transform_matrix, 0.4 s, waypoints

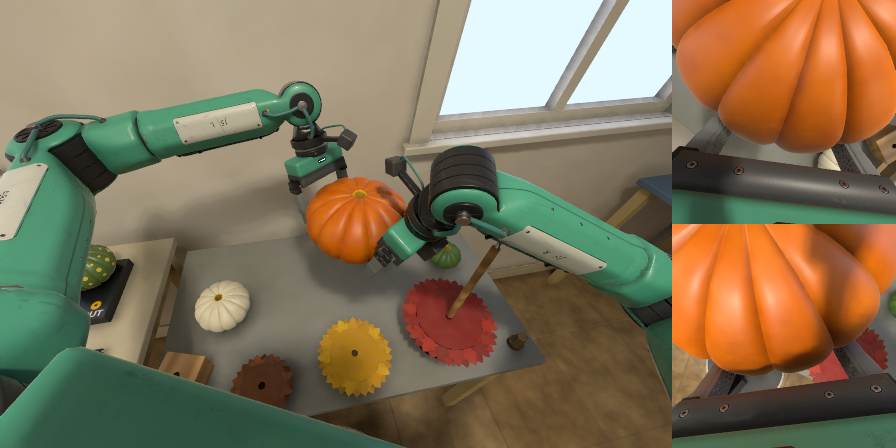R 451 -2 399, 19 28 -94, 83 -56 0, 100. L 546 143 398, -19 -28 -94, -85 53 1, 100. Base. Camera 136 21 791, 67 17 -72, 24 -97 0
right matrix: 0.526 0.829 0.191 0.451 0.781 -0.559 0.277 -0.002 0.337 0.004 -0.942 0.399; gripper: 0.100
left matrix: -0.498 -0.846 -0.191 0.546 -0.799 0.533 -0.278 0.143 0.337 0.014 -0.941 0.398; gripper: 0.100
base: 0.000 0.000 0.000

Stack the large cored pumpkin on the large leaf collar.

right matrix: 0.481 0.860 0.172 0.459 0.804 -0.511 0.305 -0.073 0.350 -0.009 -0.937 0.469; gripper: 0.099
left matrix: -0.467 -0.866 -0.177 0.556 -0.812 0.499 -0.301 0.063 0.349 0.003 -0.937 0.468; gripper: 0.099
base: 0.000 0.000 0.001
